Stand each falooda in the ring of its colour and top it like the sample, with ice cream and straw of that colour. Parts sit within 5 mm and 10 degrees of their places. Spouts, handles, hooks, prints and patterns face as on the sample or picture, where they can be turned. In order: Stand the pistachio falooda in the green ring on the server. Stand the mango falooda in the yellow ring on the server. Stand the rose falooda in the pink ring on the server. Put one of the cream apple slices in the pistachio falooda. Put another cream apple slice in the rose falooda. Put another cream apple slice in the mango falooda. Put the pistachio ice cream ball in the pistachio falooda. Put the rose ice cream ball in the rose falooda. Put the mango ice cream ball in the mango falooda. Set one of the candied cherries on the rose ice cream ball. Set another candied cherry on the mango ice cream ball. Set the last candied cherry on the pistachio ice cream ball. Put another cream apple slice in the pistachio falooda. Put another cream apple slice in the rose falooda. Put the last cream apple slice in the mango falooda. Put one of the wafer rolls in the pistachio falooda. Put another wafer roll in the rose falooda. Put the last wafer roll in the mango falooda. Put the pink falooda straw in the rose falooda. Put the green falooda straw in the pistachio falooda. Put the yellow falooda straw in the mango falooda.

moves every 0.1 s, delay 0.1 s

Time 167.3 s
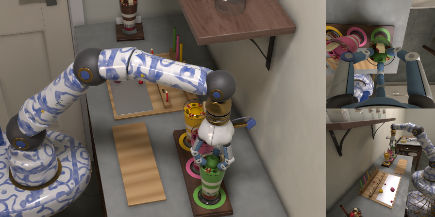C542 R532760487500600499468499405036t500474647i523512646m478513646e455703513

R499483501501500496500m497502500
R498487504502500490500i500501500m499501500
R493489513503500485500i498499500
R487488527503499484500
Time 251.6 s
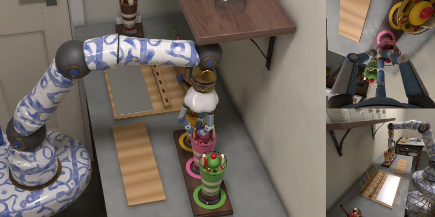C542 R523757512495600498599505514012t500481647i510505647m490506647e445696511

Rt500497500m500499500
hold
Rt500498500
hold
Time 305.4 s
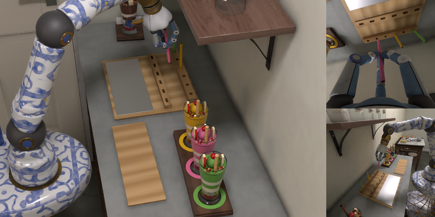C542 R504747601530594515544472585004t500488646i509505645m492504646e428689532

R509483438499500500500
R507482438499500500500
R505479439
R504479440499500500500
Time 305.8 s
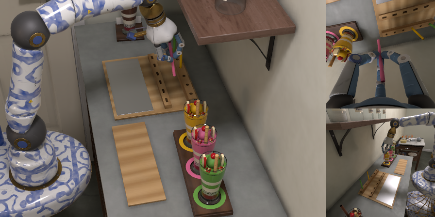C542 R507740573532594515544472585004t500488646i509505645m492504646e415685525

R507482439498500499500
R511487439
R518495440
R525502442499501499500
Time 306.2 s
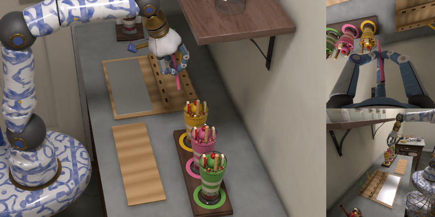C542 R509732546532594513544473586004t500488646i509505645m492504646e410684523

R528508448
R526511456
R520512470
R513512483500500501500
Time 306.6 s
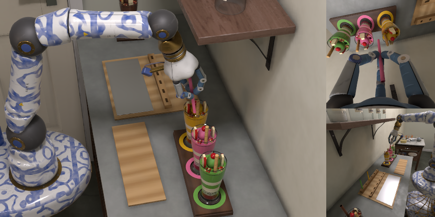C542 R520735523533594513544473586004t500488646i509505645m492504646e419685518

R506514493
R502517498
R499513500
R499507501
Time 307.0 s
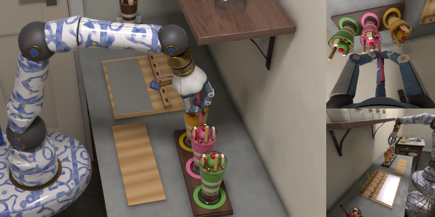C542 R524740519532594513544473586004t500488646i509505645m492504646e423686516

R500503500
hold
hold
hold
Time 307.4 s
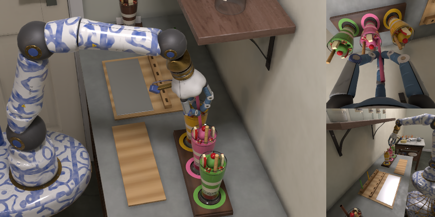C542 R524743519532594513544473586004t500488646i509505645m492504646e423686517

hold
R500500501499500500500
R501501501498501499500
R501503500498501499500
R500504500499500500500
R500504500
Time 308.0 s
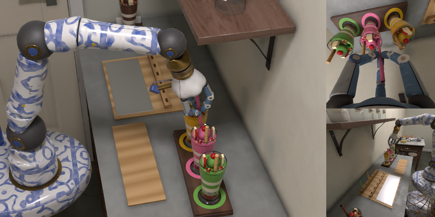C542 R524744519533594510545475586004t500488646i509505645m492504646e422686517

R500504500
hold
R500501500
R500501500
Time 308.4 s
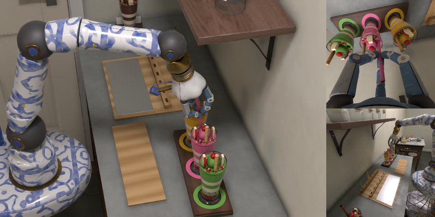C542 R524746519533594510545475586004t500488646i509505645m492504646e422686517

hold
hold
hold
R502504500499500502500
